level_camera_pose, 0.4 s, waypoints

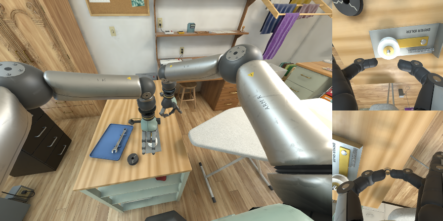R 16 513 527, 0 100 0, 82 0 58, 7, tips 0 -13 129, 23 88 141, 0 12 130, -23 86 142. L -80 512 367, 0 100 0, 2 0 100, 35, tips 0 27 129, 23 -103 129, 0 -25 131, -23 -102 129. Base. Head -11 42. Camera 606, 0 67 75, 100 0 0
R504628382500600500582500558007t500500500i500500500m500500500r500500500 L480628342500600500502500600035t500500500i500500500m500500500r500500500 B500500500 E500500

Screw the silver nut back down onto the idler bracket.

R504628382501600500581499558000t500503498i500502498m500496497r500506496 L463624344501600500544500590035
